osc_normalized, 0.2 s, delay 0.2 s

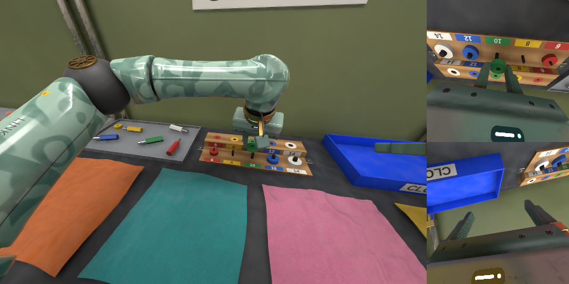R 645 -274 130, 74 34 -58, -37 93 8, 110. L 650 37 60, 34 0 -94, 1 100 0, 32. Base. Head 20 36. Camera 287 30 316, 76 28 -58, 34 -94 0

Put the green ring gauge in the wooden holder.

[0.000, 0.000, 0.000, 0.000, 0.000, 0.000, -1.00, 0.000, 0.000, 0.000, 0.000, 0.000, 0.000, 0.59, 0.000, 0.000, 0.000, 0.000, 0.000]
